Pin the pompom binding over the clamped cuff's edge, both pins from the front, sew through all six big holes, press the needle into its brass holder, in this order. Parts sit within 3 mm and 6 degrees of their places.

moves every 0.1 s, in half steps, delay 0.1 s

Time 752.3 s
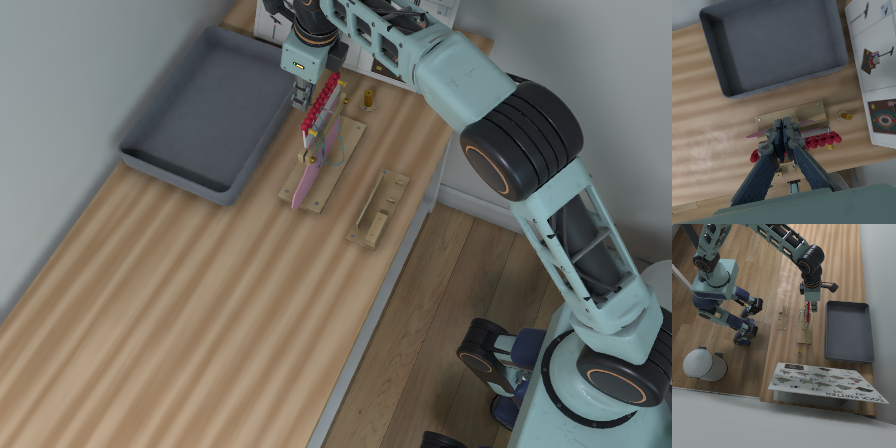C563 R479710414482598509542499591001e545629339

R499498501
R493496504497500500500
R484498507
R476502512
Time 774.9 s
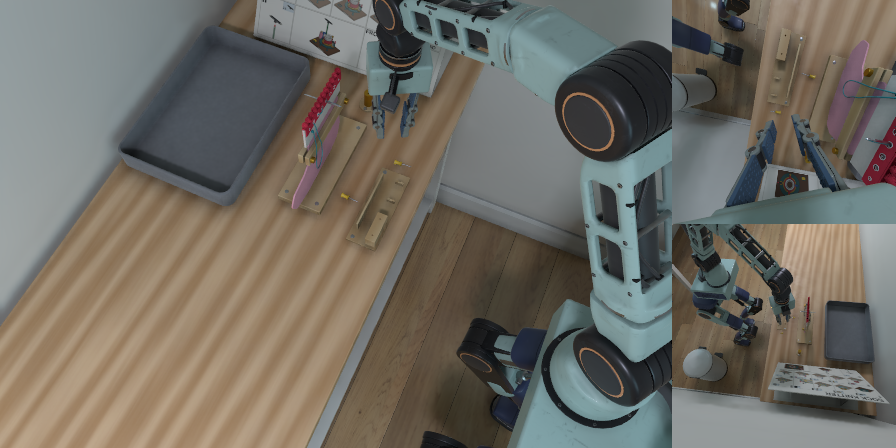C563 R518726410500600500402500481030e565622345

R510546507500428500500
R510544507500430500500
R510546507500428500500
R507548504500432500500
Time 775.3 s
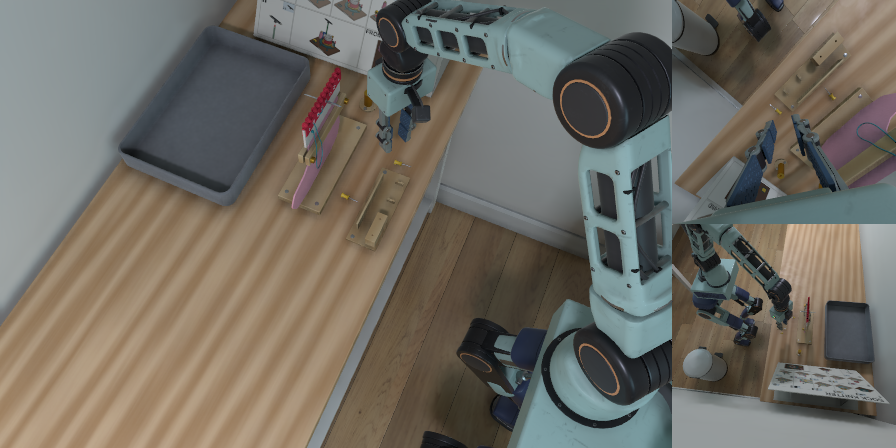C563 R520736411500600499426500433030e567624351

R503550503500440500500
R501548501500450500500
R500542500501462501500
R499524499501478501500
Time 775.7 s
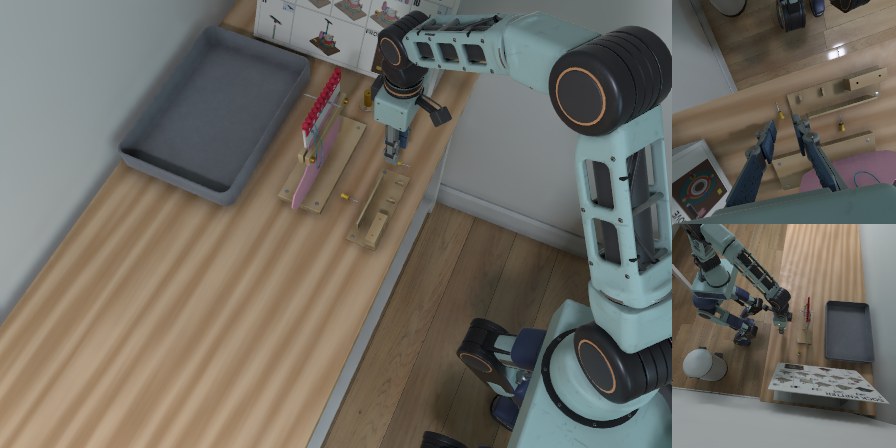C563 R521747412500600499460499408030e567628356

R500506500
hold
hold
R501506501500502500485
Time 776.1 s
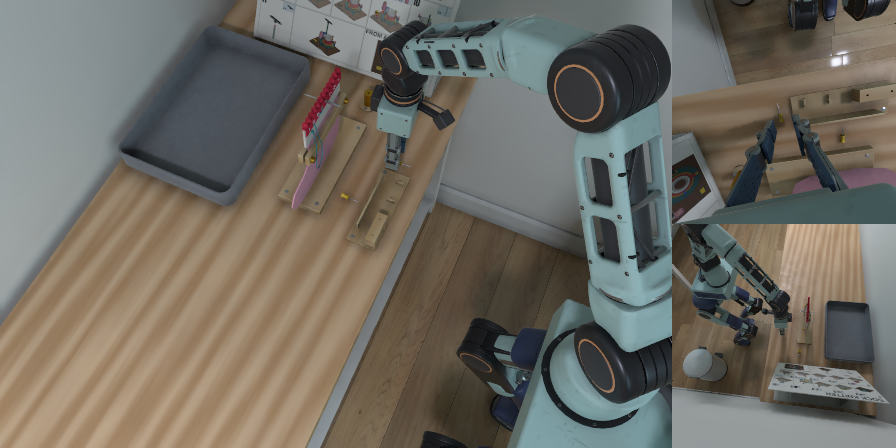C563 R521749412500600500466500406030e567628356

R503510503500504500500
R503512506500504500500
R501512504500504500500e501508510
R503514503e501508510
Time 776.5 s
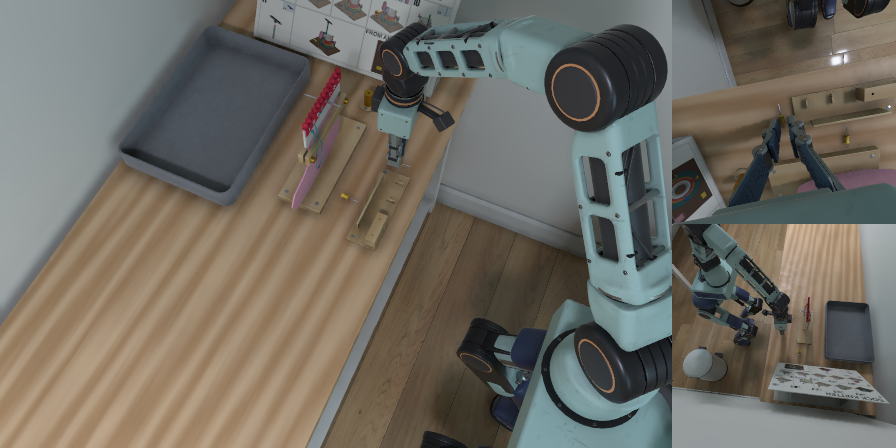C563 R521751413500600500464500407015e567630358

R503514503500502500500e498506507
R501514501e497506506
R500514500e497506506
R500514500e497506506
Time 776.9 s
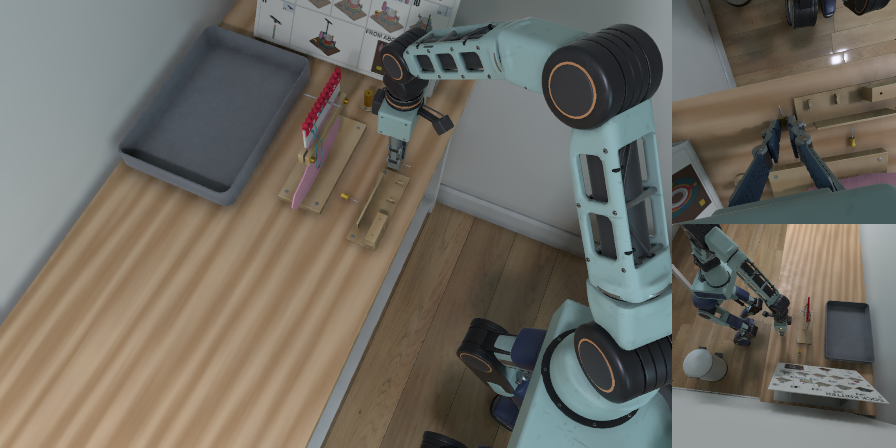C563 R521754413500600500463500407015e567631359

R500514500e497506506
Re498504504
R500508500
R500508500500500500493
R500508500500500500493
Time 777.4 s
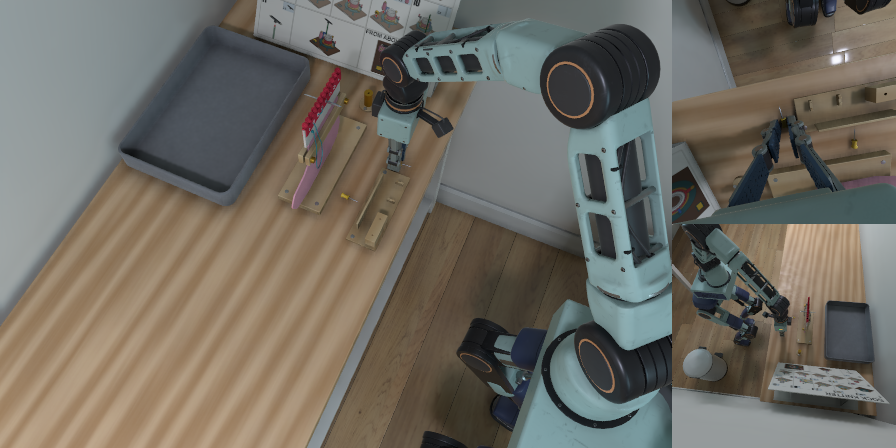C563 R521755413500600500463500407015e566631360

R500508500500500500493
R500506500501500499491
hold
hold
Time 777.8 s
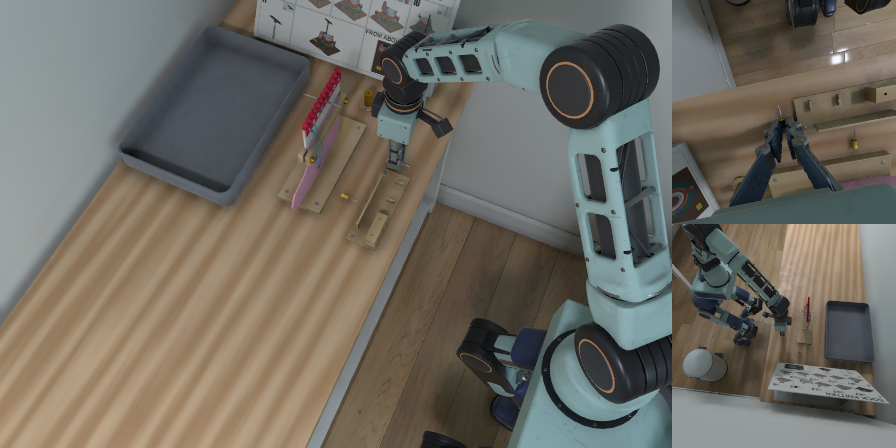C563 R521755413500600500463500407008e566631360

R501506501
hold
hold
R501484501500502500500
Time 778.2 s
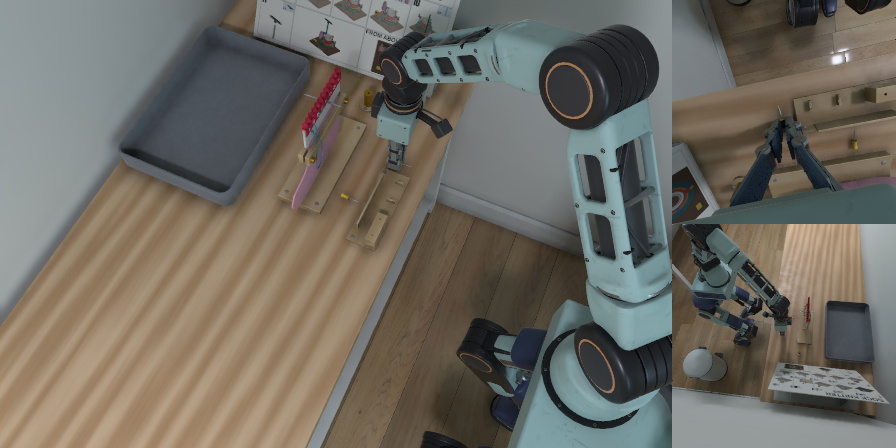C563 R521755413500600500463500407007e566631360

R501462501500506500500
R500450500500528500500
R500452500500554500500
R500460500500568500500
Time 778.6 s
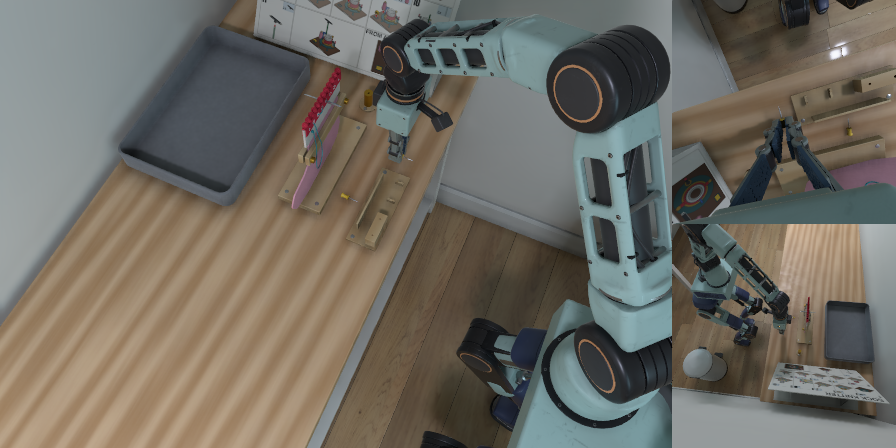C563 R521747413500600500444500417007e567628355

R501464501500572500500
R501468501500572500500
R503468500500572500500
R503468500500572500500
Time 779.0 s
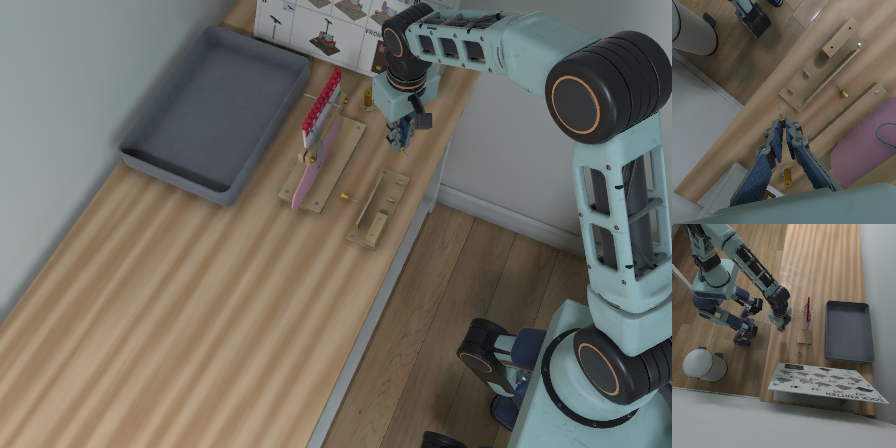C563 R522739413500600500409501459007e565625350

R501468501499572501500
R501468501500572500500
R503470500500570500500
R501470501500572500500
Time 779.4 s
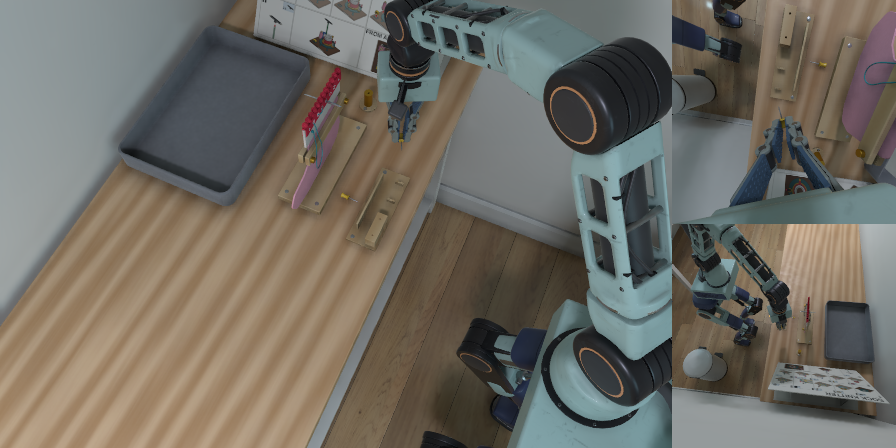C563 R522732413500600500401500512007e563623345

R500470503500572500500
R496470501500572500500
R494472500500570500500e497496491
R494472500500572500500
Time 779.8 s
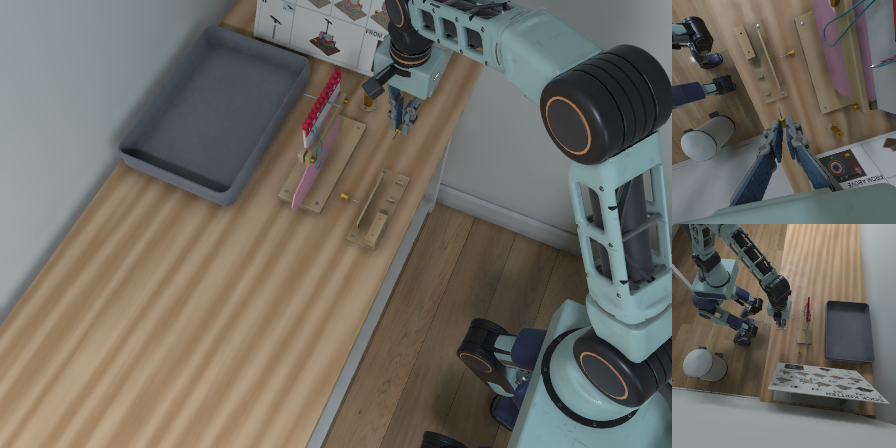C563 R522725414500600500422500562007e562622343

R493472501500570500500
R492472500500570500500
R493472501500572500500
R493472501500574500500
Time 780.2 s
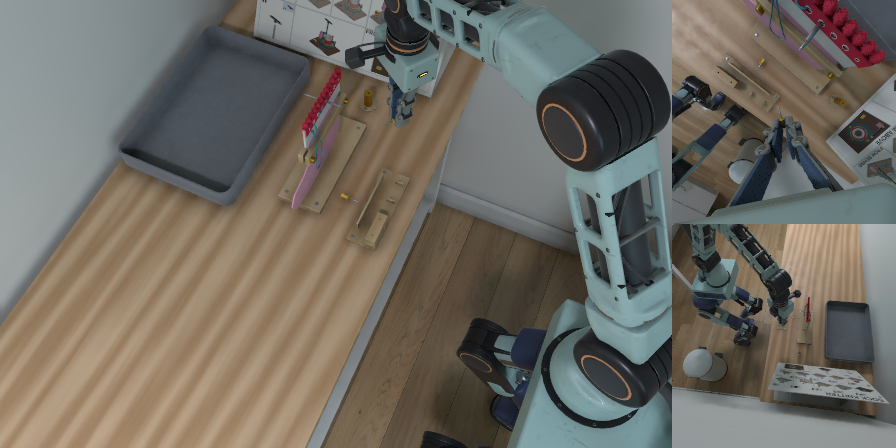C563 R520719414500600500465500594007e560621340

R493472501500572500500
R492472500500572500500
R490472501500570500500
R480474508500562500500
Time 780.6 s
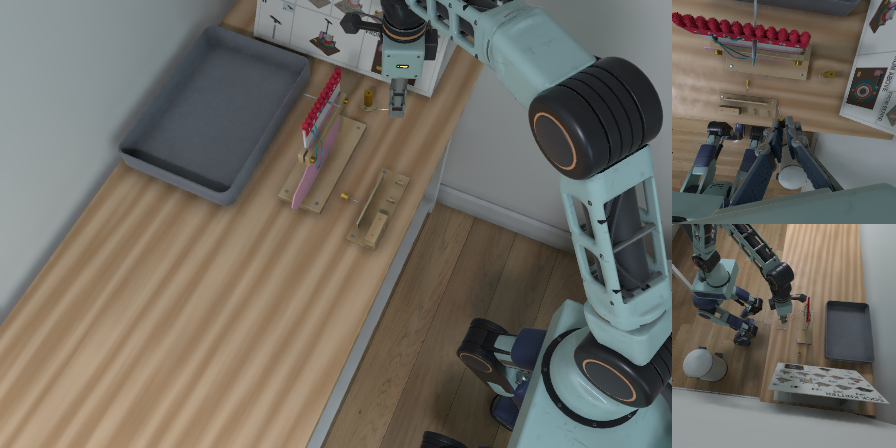C563 R518713414500600500518500598007e557621338

R468480513500552500500
R456488520500530500500
R447494525500510500500
R447498525
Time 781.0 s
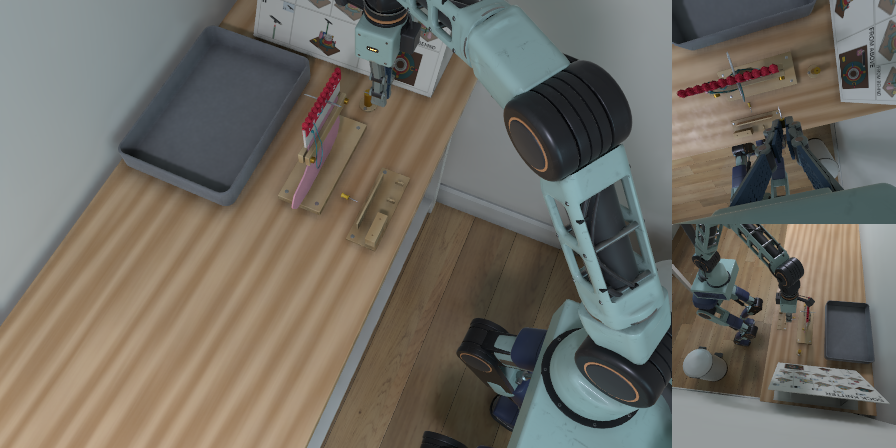C563 R509709418501600500542500591007e551626342

R454500521
R476500512
R493500504
hold
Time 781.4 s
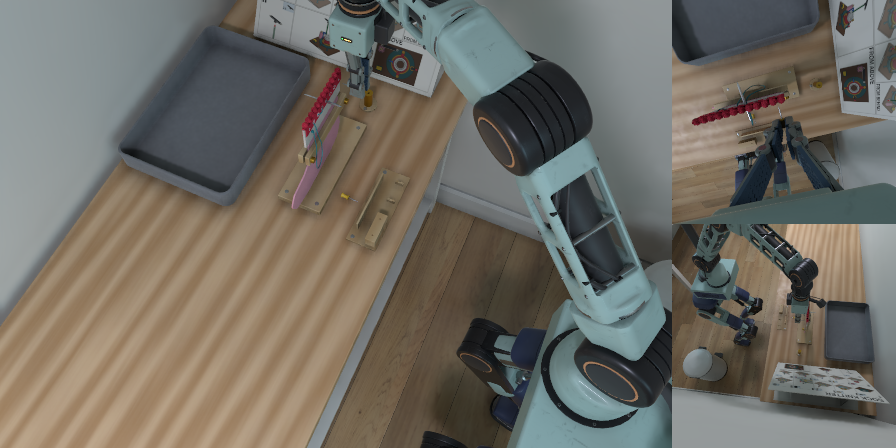C563 R503709421501600500542500591007e547631345

hold
R496498504
R494496508
R494498508
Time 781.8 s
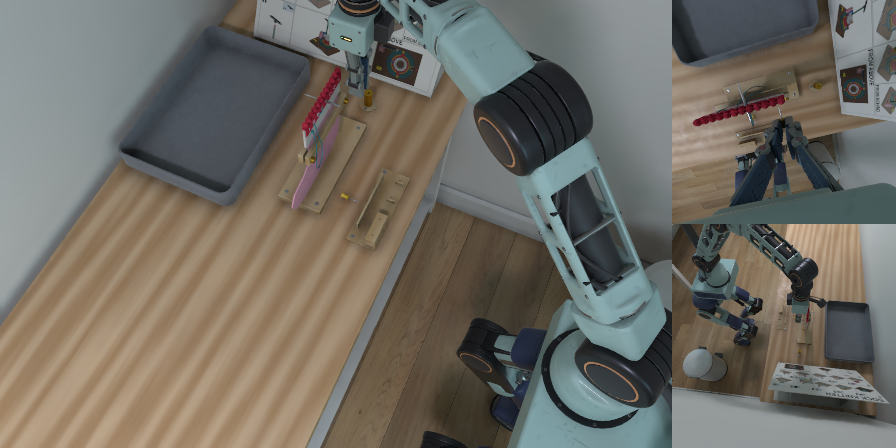C563 R502709422501600500541500591007e546631346

R494500505
R494500503
R494500500
hold
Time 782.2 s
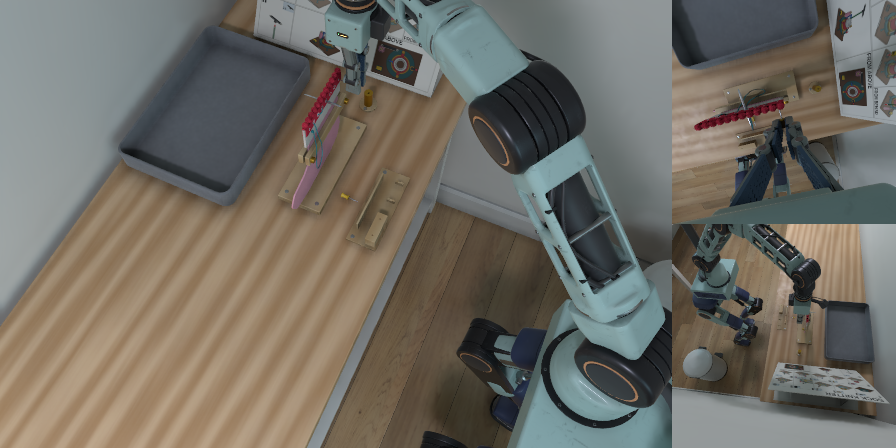C563 R501709422500600500541500591007e546632347

R496500498
R496500501
R494500503
R494500503
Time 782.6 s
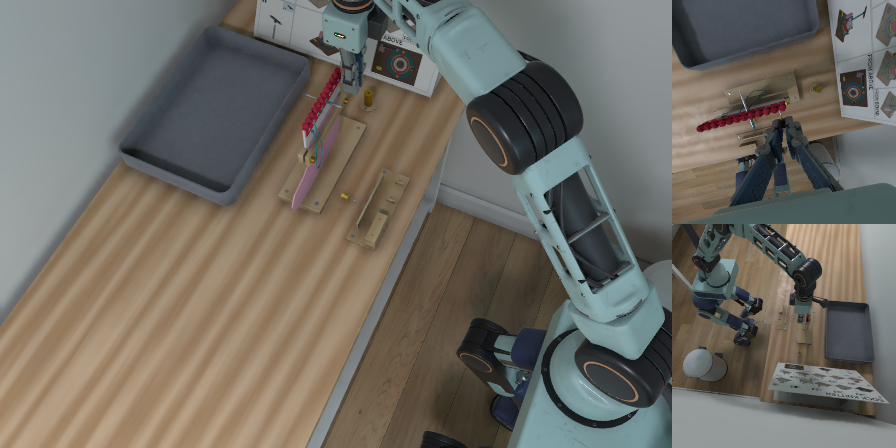C563 R500709423501600500541500591007e545633347

hold
R500500500
hold
hold
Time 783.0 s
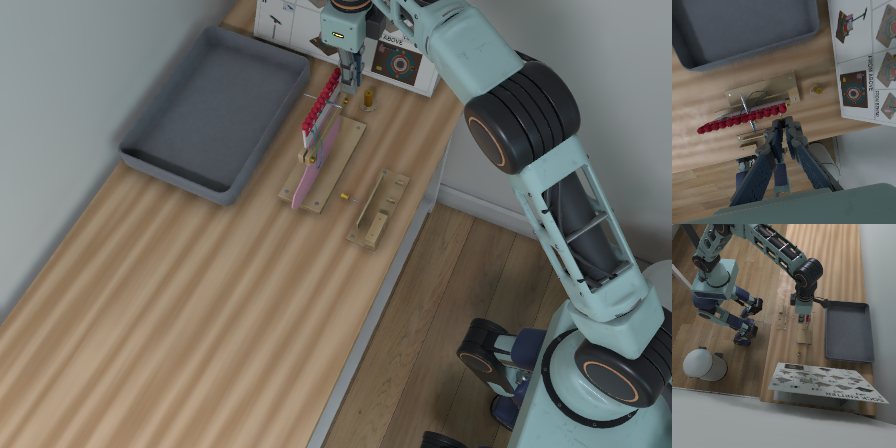C563 R500709423500600500541500591007e545633348

hold
R494500503
R489500505
R484502507
R486502505
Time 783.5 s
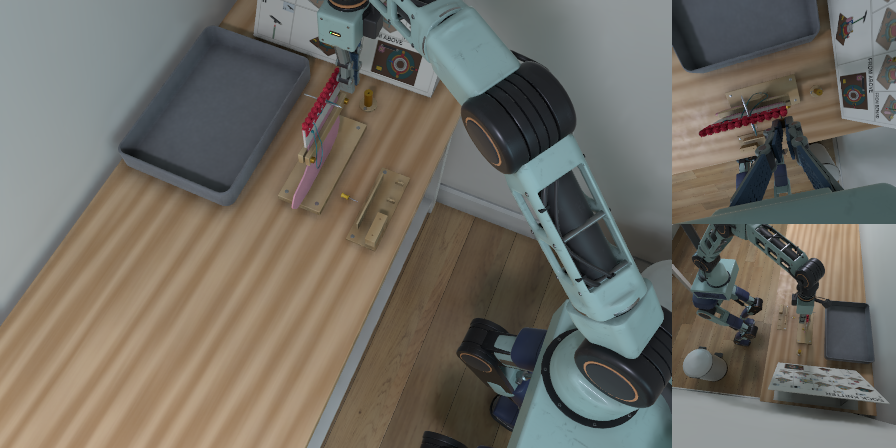C563 R498709424501600500541500591007e544635349

R491502503
R496500501500500503510
R499500501500500503508
R500500500500500500500
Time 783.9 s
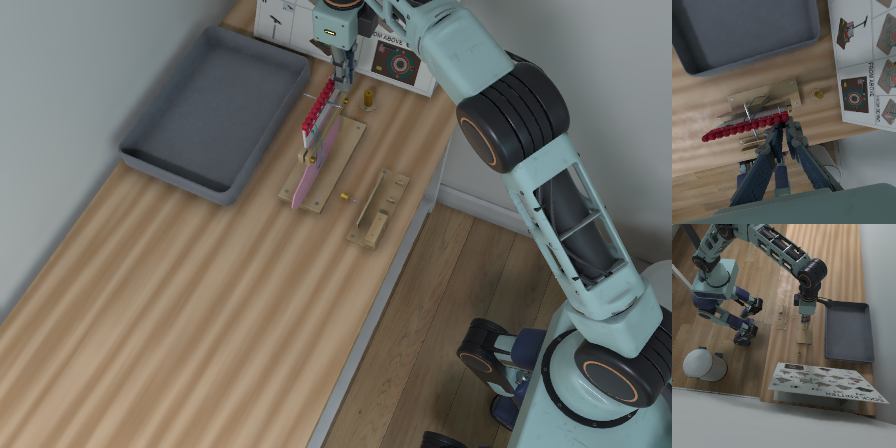C563 R497709424499600500542500591007e543636350

hold
hold
hold
R501500499
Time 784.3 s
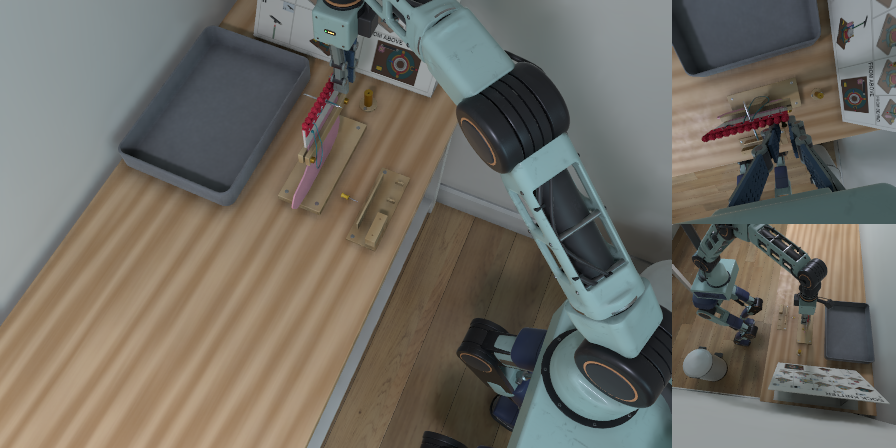C563 R496709424500600500542500591016e543636350

R510494496
R517486492
R530484485
R540488481
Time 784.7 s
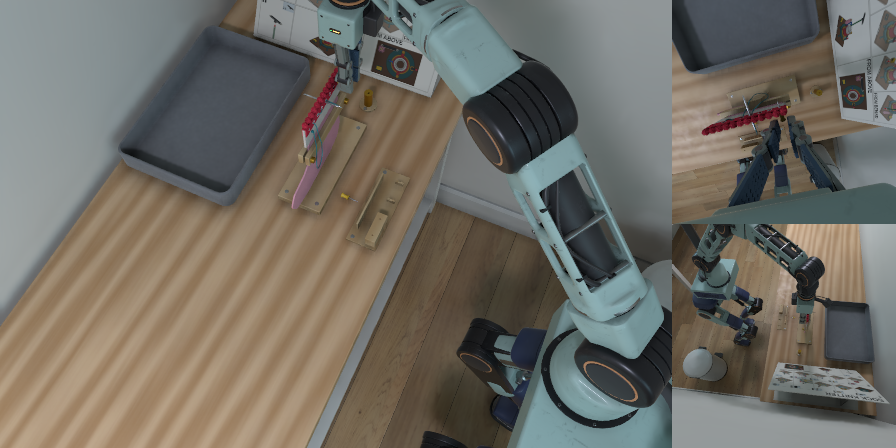C563 R500707422500600500541500591016e546632347

R537490484
R530492488
R516496493
R506500497
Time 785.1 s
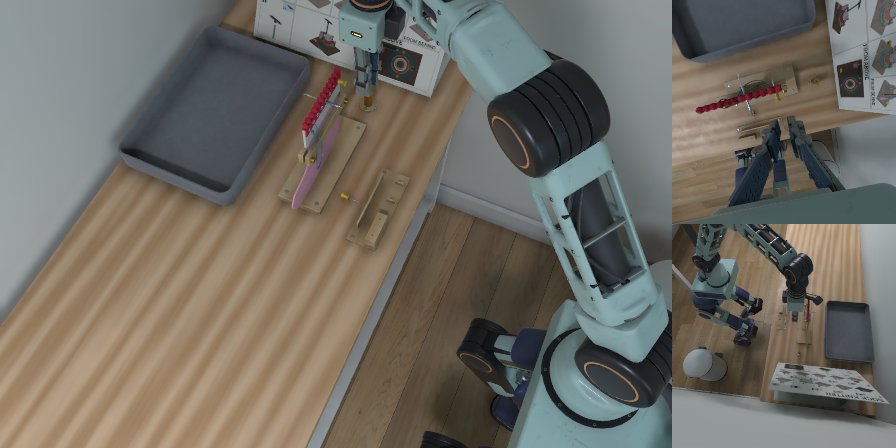C563 R507705419500600500541500591016e550627343

hold
R500500500
R500500500500498500514
R504504493500482500500
